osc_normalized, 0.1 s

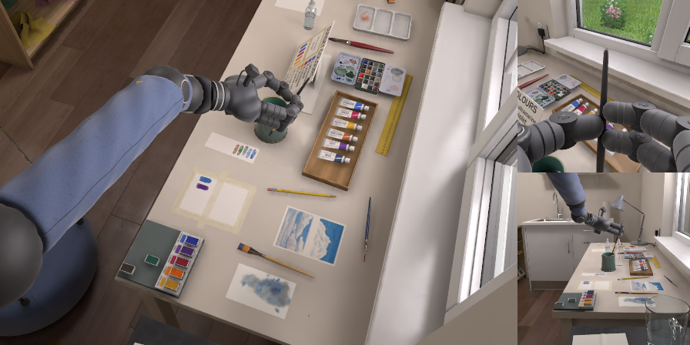R 936 86 982, 85 34 -39, 36 -93 -1, 0, tips 0 -12 158, 15 8 161, -15 9 161. Base. Camera 864 -618 1823, 0 52 -85, 100 6 4

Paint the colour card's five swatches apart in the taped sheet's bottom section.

[-0.004, -0.174, -0.006, -0.018, 0.023, -0.030, 1.00, 0.000, 0.000, 0.000, 0.000, 0.000, 0.000, 0.000, 0.000, 0.000, 0.000, 0.000, 0.000]
